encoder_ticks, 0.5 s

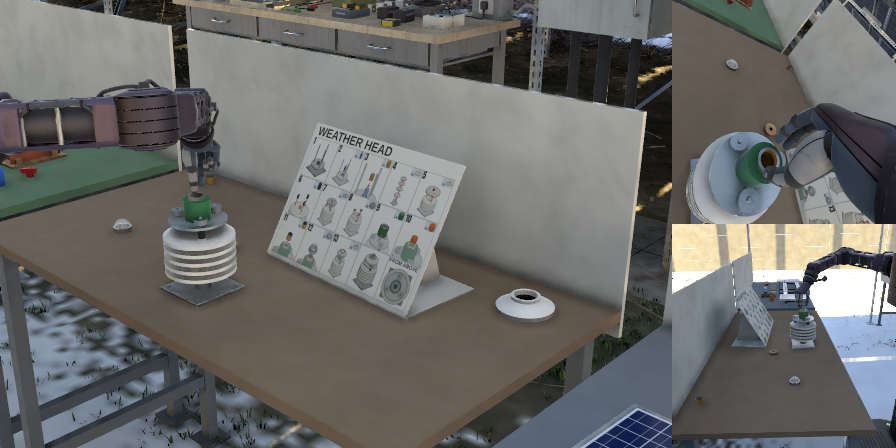R joints 104 62 -111 109 93 -42 1, 499 -182 221, 0 2 -100, 71 70 1, 29, tips 13 18 105, 20 60 106, 6 60 105, -8 34 54, -18 33 49. Torso joints 754. Base. Camera -522 -1543 791, 67 65 -36, 69 -72 -1
3228,2752,781,3284,3109,1575,2060,29,13,18,105,20,60,106,6,60,105,-8,34,54,-18,33,49,754,0,0,2048

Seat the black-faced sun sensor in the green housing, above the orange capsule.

3236,2752,788,3285,3117,1563,2060,29,13,18,105,20,60,106,6,60,105,-8,34,56,-18,33,49,754,0,0,2048
